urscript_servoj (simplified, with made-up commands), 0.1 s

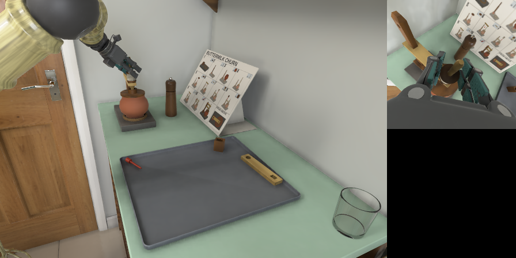R joints 132 32 61 112 74 58 80, 803 -38 245, 72 7 -69, 10 -99 1, 38. Torso joints 639. Base. Camera 235 -982 521, 63 62 -46, 71 -70 3
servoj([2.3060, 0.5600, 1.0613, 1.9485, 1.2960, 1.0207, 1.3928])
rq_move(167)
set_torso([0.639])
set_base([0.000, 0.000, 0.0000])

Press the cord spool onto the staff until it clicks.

servoj([2.2909, 0.5562, 1.0531, 1.9400, 1.3058, 1.0134, 1.3837])
rq_move(254)
set_torso([0.637])
set_base([0.000, 0.000, -0.0002])
